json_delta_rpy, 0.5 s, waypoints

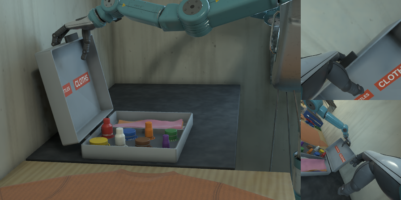R 538 -131 334, 24 37 -90, 50 74 44, 80, tips 15 0 125, 21 94 126, 4 95 125. L 753 327 303, 33 8 -94, -92 -22 -34, 81, tips 16 0 125, 21 -98 125, 4 -94 125. Base. Camera -146 1637 540, 41 -88 -25, -91 -42 -3

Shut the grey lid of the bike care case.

{"right": {"position": {"x": 0.1, "y": -0.1, "z": 0.0}, "thumb": {"thumb_x": 0.1, "thumb_y": 0.0, "thumb_z": 0.0}, "index": {"index_x": 0.1, "index_y": 0.6, "index_z": 0.1}, "middle": {"middle_x": -0.8, "middle_y": 0.3, "middle_z": -0.2}}, "left": {"position": {"x": -20.3, "y": -5.0, "z": 7.1}, "rotation": {"roll": -0.3, "pitch": 1.1, "yaw": 0.0}, "grip": 0.77, "thumb": {"thumb_x": -0.1, "thumb_y": -0.9, "thumb_z": -0.3}, "index": {"index_x": 0.3, "index_y": 7.9, "index_z": 0.3}, "middle": {"middle_x": 0.0, "middle_y": 2.9, "middle_z": 0.0}}, "base": {"forward": 0.0, "left": 0.1, "turn_left": 0.0}}
